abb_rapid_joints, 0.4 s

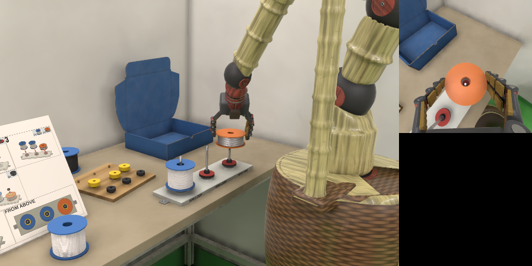R joints -1 -22 70 101 -80 22 -65, 508 -89 138, 43 -36 -83, -64 -77 0, 102. Torso joints 243. Base. Camera -512 947 596, 72 -63 -30, -66 -76 1
MoveAbsJ [-1.5,-22.3,69.8,101.5,-79.6,21.9,-65.2], vmax, fine, tool0;
g_MoveTo 101.8;
Set_torso [243.3];
Set_base [0.0,0.0,0.0];

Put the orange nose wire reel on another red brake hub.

MoveAbsJ [-1.5,-23.3,80.8,94.2,-86.7,21.6,-57.5], vmax, fine, tool0;
g_MoveTo 91.2;
Set_base [-0.2,0.2,0.0];
